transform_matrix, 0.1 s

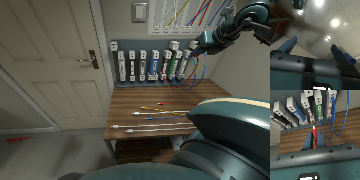R 311 -536 331, 64 -36 -68, -50 -86 -2, 14. L 301 379 209, 0 -1 -100, 1 100 -1, 110. Base. Head -34 38. Camera 101 -48 458, 65 -44 -61, -56 -83 0
right matrix: 0.579 -0.503 0.641 0.311 -0.350 -0.864 -0.362 -0.536 0.736 -0.015 -0.677 0.331; gripper: 0.014
left matrix: -1.000 0.007 0.001 0.301 0.007 1.000 -0.005 0.379 -0.001 -0.005 -1.000 0.209; gripper: 0.110
base: 0.000 0.000 0.000
head: -0.591 0.662

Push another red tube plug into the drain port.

right matrix: 0.574 -0.504 0.645 0.360 -0.349 -0.863 -0.365 -0.565 0.741 -0.016 -0.671 0.329; gripper: 0.000
left matrix: -1.000 0.007 0.002 0.301 0.007 1.000 -0.005 0.378 -0.002 -0.005 -1.000 0.210
